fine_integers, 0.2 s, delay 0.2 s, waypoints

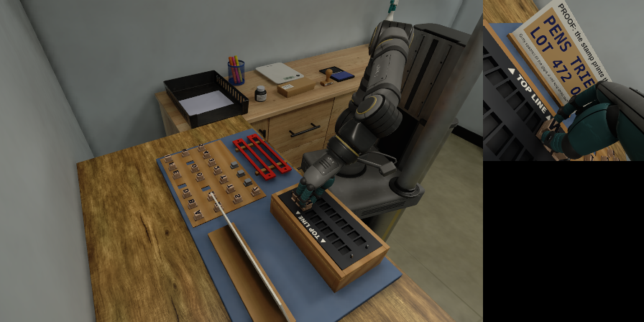R 369 272 104, 14 -12 -98, 96 26 11, 1, tips 18 26 104, 18 51 105, 4 28 69. Base. Camera 601 609 550, -19 -73 -65, -96 27 -1
36930,27199,10394,18065,23372,-71,74,1839,2611,10405,1800,5083,10543,449,2807,6906,0,0,0

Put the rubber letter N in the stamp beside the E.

37029,27148,9809,18817,24312,292,56,1881,3101,10270,1766,4583,10385,451,2816,6906,27,19,0
